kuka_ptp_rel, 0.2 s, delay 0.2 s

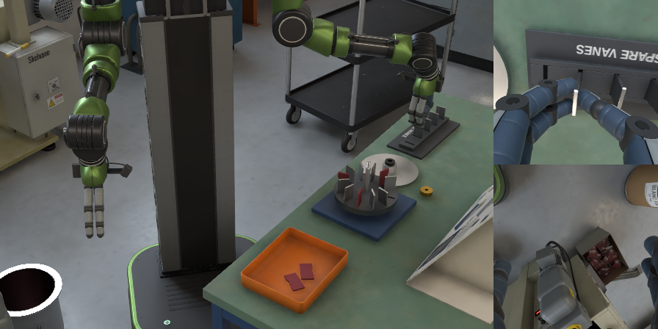R joints 10 -7 92 -3 -109 -5, 398 -282 73, 27 -5 -96, 96 -9 27, 126, tips 0 -75 146, 12 74 147, -12 74 147. L joints 76 -2 85 -30 -64 -118, 134 613 70, 6 -7 -100, -63 77 -9, 0, tips 0 8 145, 12 -7 146, -12 -7 147. Torso joints 810. Base. Camera 1739 -213 1084, -82 17 -55, 21 98 0

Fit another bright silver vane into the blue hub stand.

L: PTP_REL {A1 -7.11, A2 -1.68, A3 3.71, A4 -2.39, A5 -6.08, A6 6.86}
